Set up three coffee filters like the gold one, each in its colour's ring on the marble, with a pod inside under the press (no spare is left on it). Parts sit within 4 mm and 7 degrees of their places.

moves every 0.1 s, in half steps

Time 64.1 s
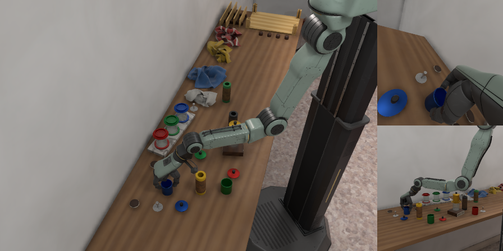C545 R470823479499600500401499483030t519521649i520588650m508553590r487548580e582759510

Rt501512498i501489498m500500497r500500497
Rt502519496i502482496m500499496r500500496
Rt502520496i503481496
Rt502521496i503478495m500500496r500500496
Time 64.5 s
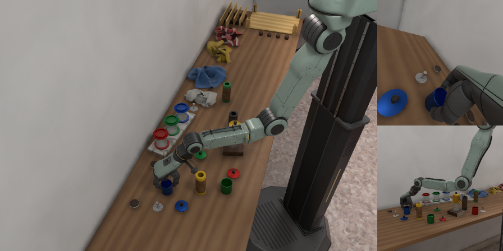C545 R470823479499600500401499483027t519523649i520587650m508552586r487548576e582759510

R500498500m500500496
R500484500m500500496r500500497
R500468502m500500496r500501497
R502452514
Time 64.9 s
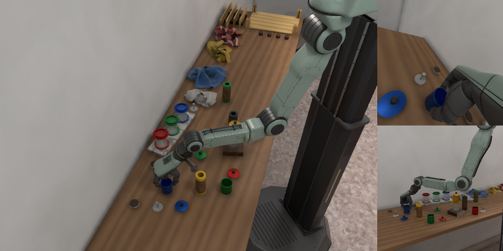C545 R470819479499600500401499483027t519523649i520587650m508552581r487549572e583759510

R504442533m500500496r500501497
R509438561
R513442590m500501497r500501498
R515450609
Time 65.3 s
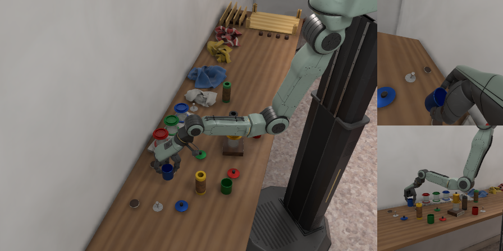C545 R472807491499600499401499483027t519523649i520587650m508552577r487550569e586761514

R516460619m500502499r500502498
R515468625
R517472627
R517474627
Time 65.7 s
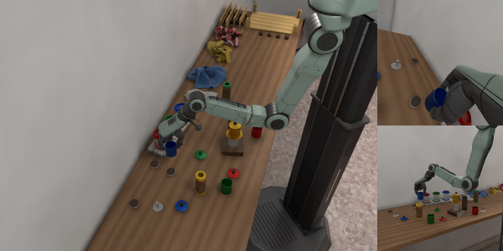C545 R475799515499600499401499483028t519523649i520587650m508554576r487552567e588761521

R517474627
R517474627
R517476627
R515474627
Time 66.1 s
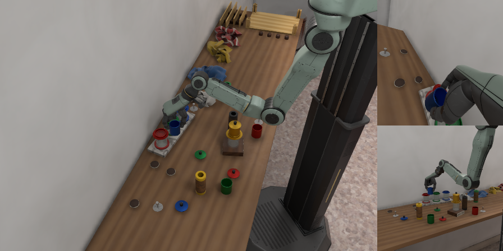C545 R479794542499600499401498483028t519523649i520587650m508554576r487552567e587760528

R517474625
R517476625
R517482625
R516490617
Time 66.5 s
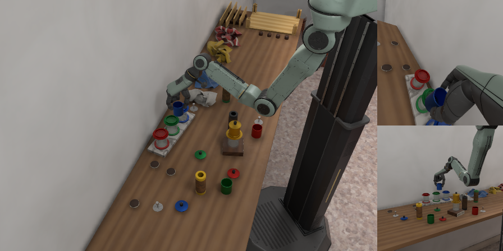C545 R483788573499600499401499483028t519523649i520587650m508554576r487552567e582757540

R516500607
R513516580
R508528551502500500500
R503528523
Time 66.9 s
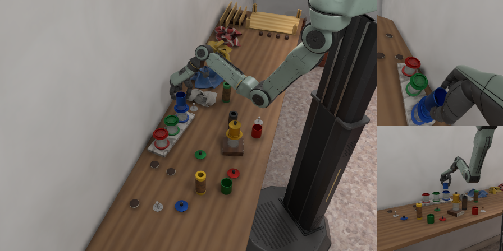C545 R486791592499600499401499483028t519523649i520587650m508554576r487552567e579754548

R500520504
R500512498
hold
hold
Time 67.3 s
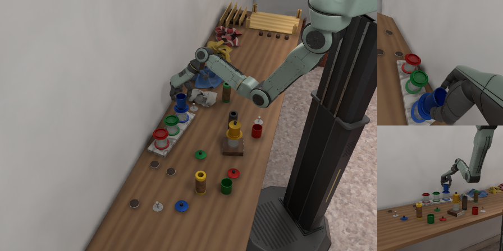C545 R486794592499600500401499483028t519523649i520587650m508554576r487552567e580754548

hold
hold
hold
hold
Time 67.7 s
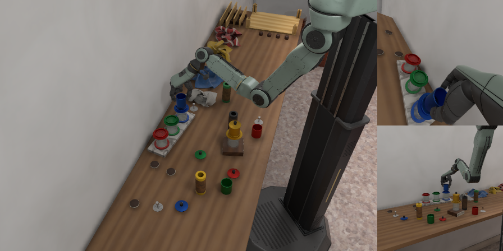C545 R486794592499600500401499483028t519523649i520587650m508554576r487552567e580754548

R500506500
R500514500
R500518500
R500518500
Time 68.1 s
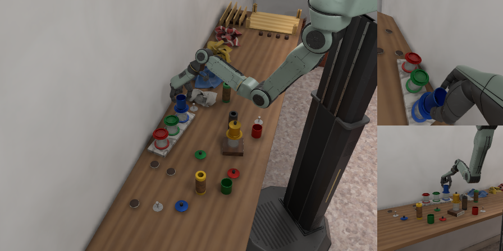C545 R486797592499600500401499483028t519523649i520587650m508554576r487552567e580754548

R500516500
R500510500
R500504500
hold
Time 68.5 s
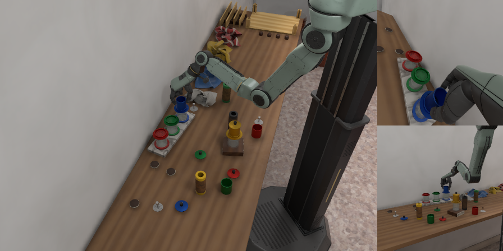C545 R486799593499600500401499483028t519523649i520587650m508554576r487552567e580754548

hold
R500500498t501516497i502484497
Rt500505499i501495499
Rt500499500i500501500
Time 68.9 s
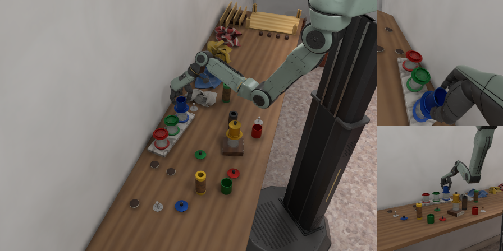C545 R486800592499600500401499483029t519523649i520587650m508554576r487552567e580754547

hold
R500500500500498500500
Rt500499500i500501500
Rt500497500i500503500
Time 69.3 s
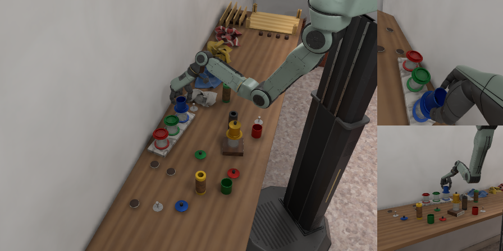C545 R486800592499600500402499482032t519521649i520589650m508554576r487552567e580754548

R500496500t500494500i500507500m500499504r500499504
R500484498t500492500i500509500m500498508r500498506
R503472494t500491500i500510500m500498509r500499506
R513466473500492500500i500507500m500500507r500499507
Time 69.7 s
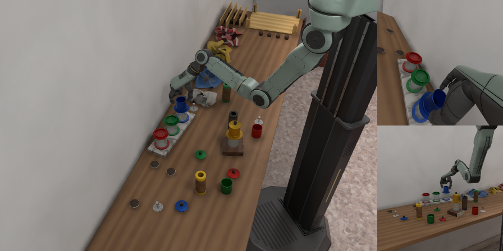C545 R486796592499600500402499482044t519513649i520599650m508552583r487550573e580754548

R522468448500482500500m500500505r500499506
R534478421500474498500m500500504
R544490401500466498500r500499502
R550502385500460500500
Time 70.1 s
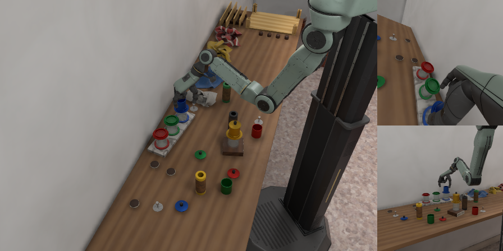C545 R493791576499600501407499464049t519509649i520602650m508552589r487549579e585758541

R553508377498456500500
R555512374498454498500r500500501
R555516374498456498500
R555516374498456498500
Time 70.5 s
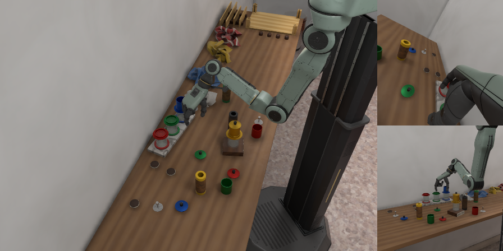C545 R504793549499600501423500436049t519509649i520602650m508552589r487548580e595762530

R555516374498454498500
R555516374496454500500
R555516374496456500500
R555516376498456498500
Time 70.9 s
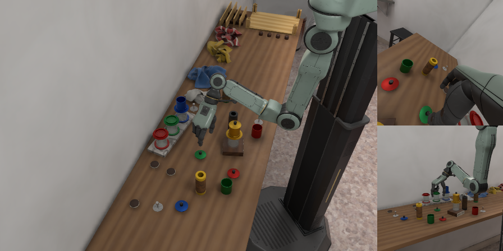C545 R516797522499600500448500414049t519509649i520602650m508552589r487548580e605764522

R555516376498456498500
R553520375498456500500
R553524377496456500500
R550528387496460500500
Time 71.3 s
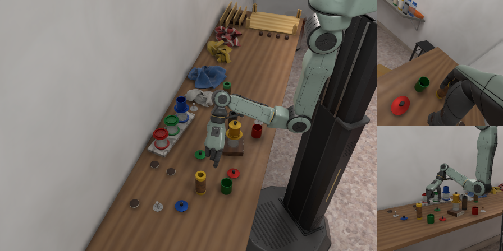C545 R527800499499600501475501403049t519509649i520602650m508552589r487548580e613765519

R544534402498466500500
R533540429498476500500
R519544456496484500500
R509536479496492500500
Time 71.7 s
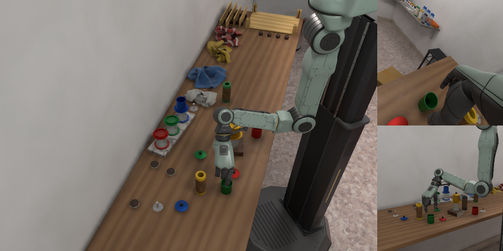C545 R535809479500600500498500400049t519509649i520602650m508552589r487548580e615765519

R503524492
R500512498
R500504500
R500502500500500500500
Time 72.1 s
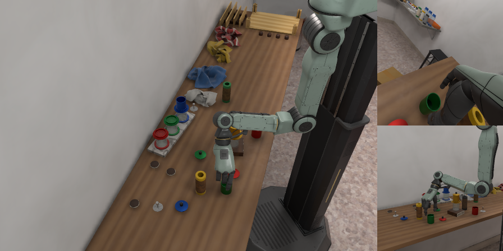C545 R536812478500600499499499400049t519509649i520602650m508552589r487548580e616765519

hold
R500500500
hold
hold
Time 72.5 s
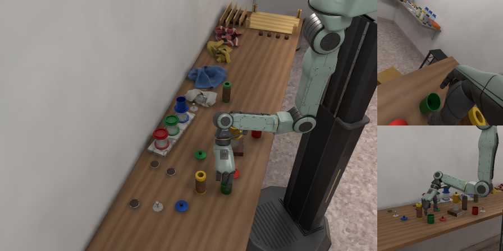C545 R536812478500600499499499400049t519509649i520602650m508552589r487548580e616765519

R500512500t501504500i500496500
R500524500t501505500i500495500
R500532500t500505500i500495500
R500534500t500505500i500495500
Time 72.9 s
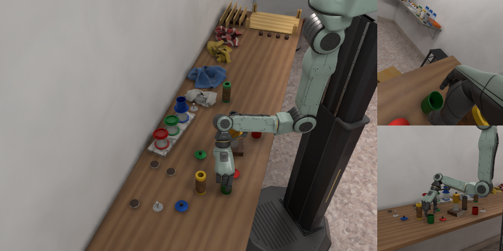C545 R536816478500600499499499400043t520513649i520598650m508552589r487548580e616765519

R500530500t500504500i500495500
R502524500t500504500i500495500
R500516500t500504500i500495500
R500510500t500504500i500495500
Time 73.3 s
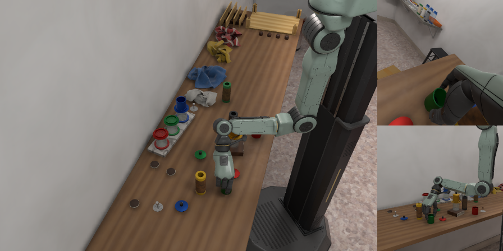C545 R536822478500600499499499400034t519518649i520592650m508552589r487548580e616765519

Rt500504500i500495500
Rt500504500i500495500
Rt500500499i500499500
Rt501507499i501493499m500500499r500500498
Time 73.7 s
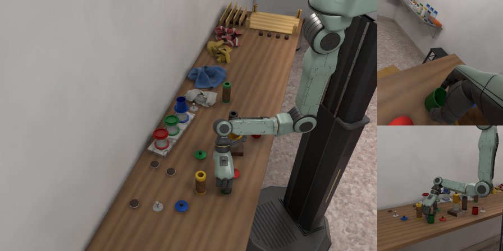C545 R536823478500600499499499400030t519521649i520588650m508552589r487548580e616765519

Rt501515498i502485497m500500496r500500496
Rt502521496i503480495
Rm500500496r500500496
Rt501521496i502480495m500500496r500500497
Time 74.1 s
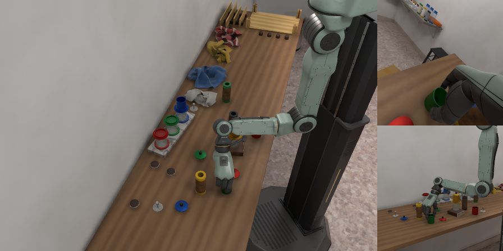C545 R536823478500600499499499400028t520523648i520586650m508552585r487549576e616765519

R500498500m500500496r500500497
R500484500m500500496r500501497
R500468502m500500496r500501497
R495452509500504500500
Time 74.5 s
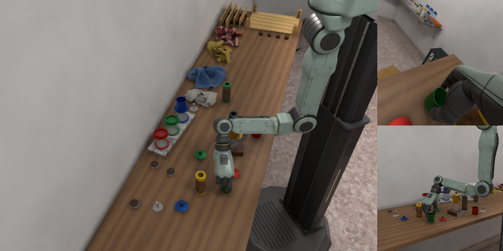C545 R536819478500600499499499400028t519523648i519586650m508552580r487549571e616765519

R485438520500510500500m500501497r500501497
R469434545500520498500
R452438569500530498500
R439452585500538500500m500501499r500501498
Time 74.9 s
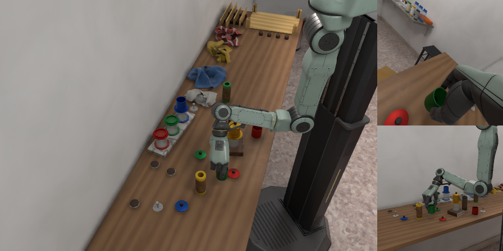C545 R529806488500600499485499401028t519523648i519586650m508553577r487550569e613765519

R434466597500542500500
R432472601502544500500
R432474601502544500500
R430476600502544500500
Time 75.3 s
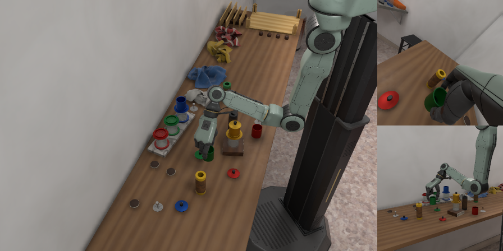C545 R515799509500600499454498411029t519523648i519586650m508554576r487551567e605764521

R429476602502544500500
R429474602502544500500
R430474600502546500500
R432476601502546500500
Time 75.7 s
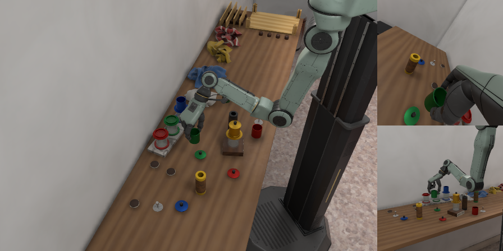C545 R499793531500600499427499432029t519523648i519586650m508554576r487551567e594762526

R430476600502544500500
R429478602502544500500
R429480602502546500500
R432488597502544502500
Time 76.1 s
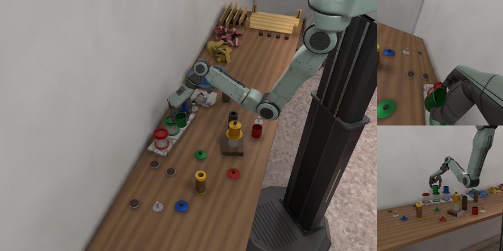C545 R484788553500600499408500460029t519523648i519586650m508554576r487551567e583758534

R439500589502540502500
R454516567502530502500
R469528543504520502500
R483530520504510500500
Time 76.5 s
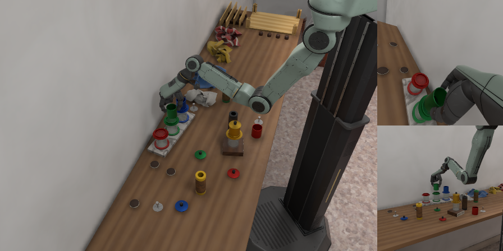C545 R474791569500600499402499482029t519523648i519586650m508554576r487551567e576755540

R495522505
R500514498
hold
hold
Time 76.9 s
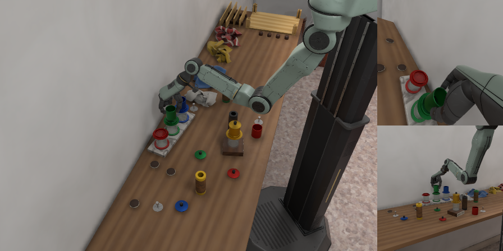C545 R473794569500600500401500483029t519523648i519586650m508554576r487551567e576755539

hold
hold
hold
hold
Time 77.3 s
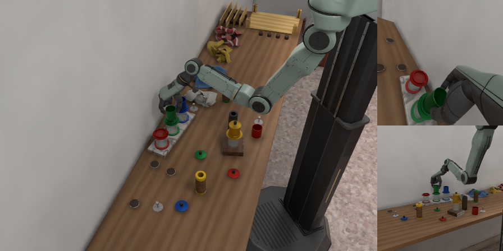C545 R473794569499600500401499483029t519523648i519586650m508554576r487551567e576755539

R500506500
R500514500
R500518500
R500518500500500502500
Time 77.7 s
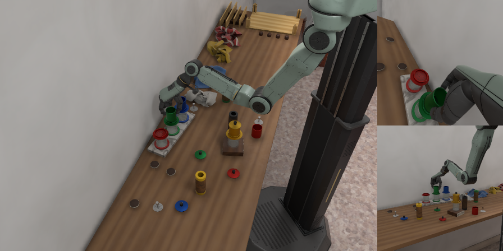C545 R473797569500600500401500483029t519523648i519586650m508554576r487551567e577755539

R500516500
R500510500
R500504500
hold
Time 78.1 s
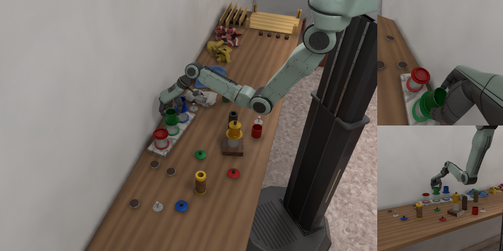C545 R473800569499600500401499483029t519523648i519586650m508554576r487551567e577756539

hold
hold
Rt500511498i501490498
Rt499500500i500499500
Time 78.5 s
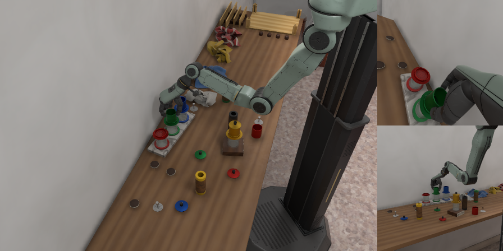C545 R473800569499600500401499483029t519523648i519586650m508554576r487551567e577756539

Rt500499500i500501500
hold
Rt501500500i500501500
R500498500500498500500t500499500
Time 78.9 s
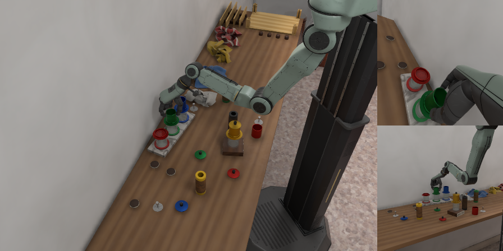C545 R473800569499600500401499483032t519520648i519589650m508554576r487551567e577756539

Rt500495500i500505500m500500501r500500501
R500498500t500492500i500510500m500499506r500498506
R500486500t500490500i500512500m500498509
R504470498500502500500i500509500m500498509r500499506
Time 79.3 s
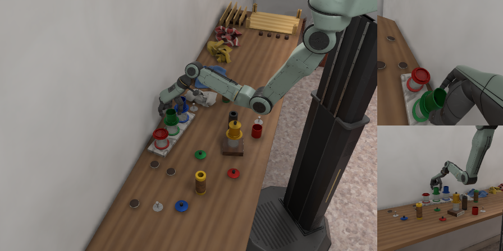C545 R473799569499600500402499482041t519515649i519596650m508553580r487550571e577756539

R518454498m500500507r500499507
R539446497
R569452496r500499504
R597466493
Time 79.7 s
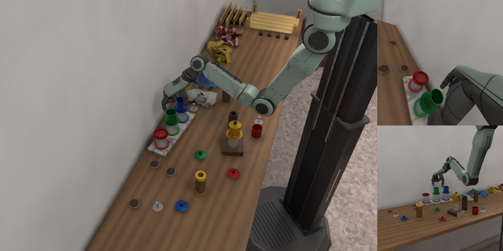C545 R481788569498600500401498483050t519509649i519603650m508553589r487548579e582758537

R616484492m500500501r500500501
R624498493
R626508491
R624514491
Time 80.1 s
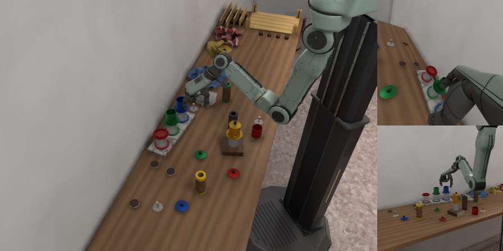C545 R507786567498600500401498483050t519509648i519603650m508553590r487548580e600763529

R624518493
R624518493
R624516491
R622516490
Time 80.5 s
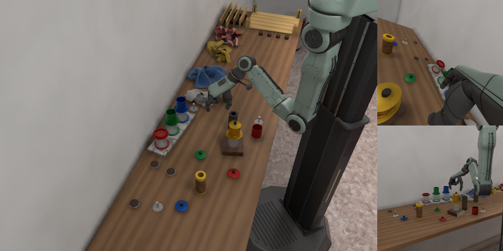C545 R531789566497600500401497483050t519509648i519603650m508553590r487548580e617765515

R618518492
R612518493500500496500
R601522494
R593526493
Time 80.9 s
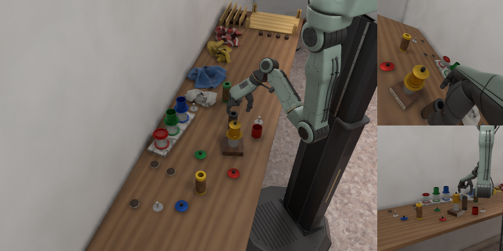C545 R558793564498600500401498483050t519509648i519603650m508553590r487548580e623763500

R590532493
R585544494
R579558495
R557562495
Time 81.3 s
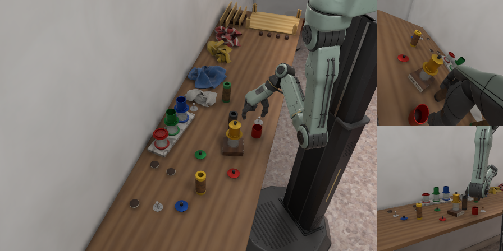C545 R577802563498600500401498483050t519509648i519603650m508553590r487548580e618760489

R533560496
R514546500
R504528500
R502514500
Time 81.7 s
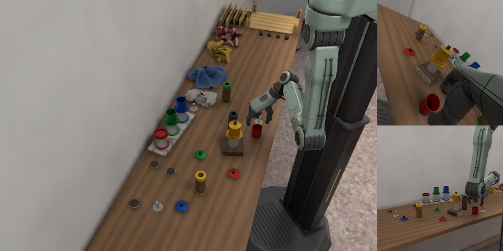C545 R581812562499600500401499483050t519509648i519603650m508553590r487548580e616760487

hold
hold
hold
hold
